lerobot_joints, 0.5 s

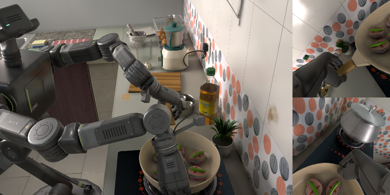R joints 100 23 -74 36 -127 89 -91, 722 -338 989, 18 26 -95, 27 -94 -20, 0, tips 15 41 124, 20 52 126, 4 52 125, -13 48 122, -27 49 110. L joints 109 -1 -95 58 67 -87 73, 635 -21 993, -3 10 -99, -96 -27 0, 25, tips 15 -27 124, 20 -66 125, 4 -67 125, -12 -67 122, -28 -63 109. Torso joints 225. Base. Camera 763 -859 1631, -21 81 -54, 98 20 -7
{"right_j1.pos": 100.1, "right_j2.pos": 23.1, "right_j3.pos": -73.6, "right_j4.pos": 36.4, "right_j5.pos": -127.4, "right_j6.pos": 89.5, "right_j7.pos": -90.6, "right_grip.pos": 0, "right_thumb_x.pos": 15.0, "right_thumb_y.pos": 40.5, "right_thumb_z.pos": 123.8, "right_index_x.pos": 20.4, "right_index_y.pos": 52.2, "right_index_z.pos": 125.9, "right_middle_x.pos": 3.8, "right_middle_y.pos": 51.5, "right_middle_z.pos": 125.4, "right_ring_x.pos": -12.7, "right_ring_y.pos": 48.2, "right_ring_z.pos": 121.8, "right_little_x.pos": -27.3, "right_little_y.pos": 49.3, "right_little_z.pos": 109.6, "left_j1.pos": 109.2, "left_j2.pos": -1.1, "left_j3.pos": -94.9, "left_j4.pos": 58.2, "left_j5.pos": 66.7, "left_j6.pos": -87.4, "left_j7.pos": 72.6, "left_grip.pos": 26, "left_thumb_x.pos": 15.1, "left_thumb_y.pos": -26.5, "left_thumb_z.pos": 124.2, "left_index_x.pos": 20.5, "left_index_y.pos": -66.0, "left_index_z.pos": 125.2, "left_middle_x.pos": 4.0, "left_middle_y.pos": -66.6, "left_middle_z.pos": 125.4, "left_ring_x.pos": -12.4, "left_ring_y.pos": -66.5, "left_ring_z.pos": 122.0, "left_little_x.pos": -28.0, "left_little_y.pos": -62.7, "left_little_z.pos": 109.4, "t1.pos": 225.4, "forward.pos": 0.0, "left.pos": 0.0, "turn_left.pos": 0.0}

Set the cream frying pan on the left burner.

{"right_j1.pos": 100.0, "right_j2.pos": 23.5, "right_j3.pos": -73.6, "right_j4.pos": 37.1, "right_j5.pos": -127.2, "right_j6.pos": 89.7, "right_j7.pos": -90.2, "right_grip.pos": 0, "right_thumb_x.pos": 19.0, "right_thumb_y.pos": 71.5, "right_thumb_z.pos": 107.8, "right_index_x.pos": 19.3, "right_index_y.pos": 31.7, "right_index_z.pos": 115.9, "right_middle_x.pos": 4.8, "right_middle_y.pos": 40.6, "right_middle_z.pos": 119.4, "right_ring_x.pos": -10.9, "right_ring_y.pos": 40.3, "right_ring_z.pos": 117.6, "right_little_x.pos": -27.2, "right_little_y.pos": 49.3, "right_little_z.pos": 109.6, "left_j1.pos": 108.5, "left_j2.pos": -0.9, "left_j3.pos": -93.7, "left_j4.pos": 58.5, "left_j5.pos": 65.3, "left_j6.pos": -88.1, "left_j7.pos": 72.4, "left_grip.pos": 10, "left_thumb_x.pos": 20.8, "left_thumb_y.pos": -61.5, "left_thumb_z.pos": 109.2, "left_index_x.pos": 19.9, "left_index_y.pos": -47.7, "left_index_z.pos": 118.5, "left_middle_x.pos": 4.5, "left_middle_y.pos": -56.5, "left_middle_z.pos": 121.9, "left_ring_x.pos": -11.7, "left_ring_y.pos": -59.8, "left_ring_z.pos": 120.4, "left_little_x.pos": -27.9, "left_little_y.pos": -62.6, "left_little_z.pos": 109.4, "t1.pos": 224.9, "forward.pos": 0.0, "left.pos": 0.1, "turn_left.pos": 0.0}
